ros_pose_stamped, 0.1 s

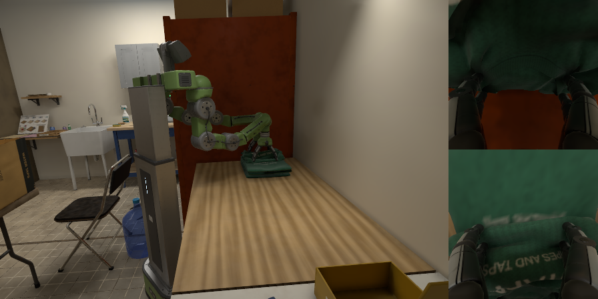R 544 -232 80, 0 0 -100, -77 64 0, 126, tips 19 -74 147, 18 74 147, -18 74 147, -18 -74 147. L 656 -86 86, 17 19 -97, -78 62 -1, 126, tips 18 74 146, 18 -74 146, -18 -74 146, -18 74 146. Base. Camera -613 -1181 533, 63 74 -25, 75 -66 -5
right_pose: {position: {x: 0.5439, y: -0.2320, z: 0.0796}, orientation: {x: -0.422, y: 0.907, z: 0.001, w: 0.001}}
right_gripper: {position: 0.1261}
right_thumb: {thumb_x: 0.0186, thumb_y: -0.0739, thumb_z: 0.1466}
right_index: {index_x: 0.0184, index_y: 0.0738, index_z: 0.1467}
right_middle: {middle_x: -0.0184, middle_y: 0.0738, middle_z: 0.1468}
right_ring: {ring_x: -0.0184, ring_y: -0.0740, ring_z: 0.1466}
left_pose: {position: {x: 0.6563, y: -0.0861, z: 0.0862}, orientation: {x: -0.431, y: 0.894, z: 0.050, w: 0.117}}
left_gripper: {position: 0.1261}
left_thumb: {thumb_x: 0.0182, thumb_y: 0.0740, thumb_z: 0.1459}
left_index: {index_x: 0.0184, index_y: -0.0741, index_z: 0.1461}
left_middle: {middle_x: -0.0184, middle_y: -0.0742, middle_z: 0.1463}
left_ring: {ring_x: -0.0184, ring_y: 0.0740, ring_z: 0.1464}
base: {forward: 0.0000, left: 0.0000, turn_left: 0.000}

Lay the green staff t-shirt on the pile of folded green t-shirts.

right_pose: {position: {x: 0.5383, y: -0.2385, z: 0.0766}, orientation: {x: -0.420, y: 0.907, z: 0.000, w: -0.002}}
right_thumb: {thumb_x: 0.0192, thumb_y: -0.0733, thumb_z: 0.1473}
right_index: {index_x: 0.0184, index_y: 0.0735, index_z: 0.1470}
right_middle: {middle_x: -0.0184, middle_y: 0.0720, middle_z: 0.1472}
right_ring: {ring_x: -0.0184, ring_y: -0.0713, ring_z: 0.1476}
left_pose: {position: {x: 0.6549, y: -0.0855, z: 0.0813}, orientation: {x: -0.430, y: 0.894, z: 0.054, w: 0.116}}
left_gripper: {position: 0.1166}
left_thumb: {thumb_x: 0.0192, thumb_y: 0.0708, thumb_z: 0.1476}
left_index: {index_x: 0.0184, index_y: -0.0686, index_z: 0.1480}
left_middle: {middle_x: -0.0184, middle_y: -0.0742, middle_z: 0.1464}
left_ring: {ring_x: -0.0184, ring_y: 0.0731, ring_z: 0.1466}
